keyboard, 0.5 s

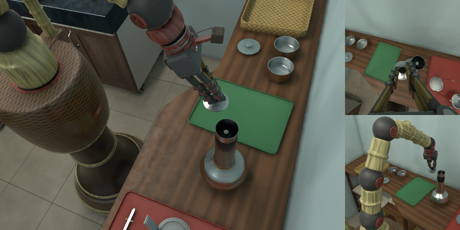R 36 544 405, 40 91 -4, -9 -1 -100, 20. Base. Camera 930, -11 84 53, 99 13 0

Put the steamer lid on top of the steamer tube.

> d18 f7 s58 x6
